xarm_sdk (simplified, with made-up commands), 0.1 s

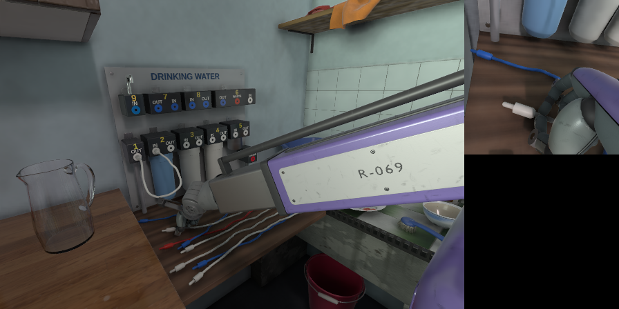R 722 167 10, 20 32 -93, 84 -54 -1, 0, tips 19 39 103, 21 56 104, 7 32 77, -8 29 70, -17 30 60. Base. Camera 128 370 462, 77 -56 -31, -60 -80 -3
arm.set_servo_cartesian([721.9, 166.7, 9.6, -179.4, -21.9, 56.8])
arm.set_gripper_position(0)
arm.move_thumb(19.0, 39.4, 103.5)
arm.move_index(20.5, 55.5, 103.9)
arm.move_middle(6.6, 32.4, 77.4)
arm.move_ring(-8.2, 29.0, 69.9)
arm.move_little(-16.7, 30.1, 60.1)
base.move(0.0, 0.0, 0.0)

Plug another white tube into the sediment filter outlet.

arm.set_servo_cartesian([708.1, 156.2, 33.7, -178.5, -22.6, 54.9])
arm.move_thumb(18.7, 49.6, 97.0)
arm.move_index(21.3, 44.2, 95.5)
arm.move_middle(6.6, 31.4, 73.4)
arm.move_ring(-8.2, 28.0, 65.9)
arm.move_little(-16.3, 29.9, 58.6)
